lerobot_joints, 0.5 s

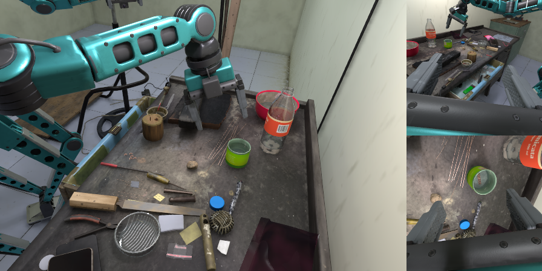R joints 44 60 -35 81 -125 84 -57, 525 -490 137, 29 -17 -94, 86 -38 33, 94. L joints 41 30 -25 74 125 -87 99, 492 113 247, -15 -99 -7, -99 16 -7, 94. Torso joints 134. Camera 241 -877 466, 41 66 -63, 87 -48 7
{"right_j1.pos": 43.8, "right_j2.pos": 59.9, "right_j3.pos": -34.9, "right_j4.pos": 81.3, "right_j5.pos": -125.3, "right_j6.pos": 83.5, "right_j7.pos": -57.2, "right_grip.pos": 100, "left_j1.pos": 40.6, "left_j2.pos": 29.9, "left_j3.pos": -25.2, "left_j4.pos": 73.7, "left_j5.pos": 124.7, "left_j6.pos": -87.1, "left_j7.pos": 99.2, "left_grip.pos": 100, "t1.pos": 134.4}

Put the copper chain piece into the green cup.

{"done": true}
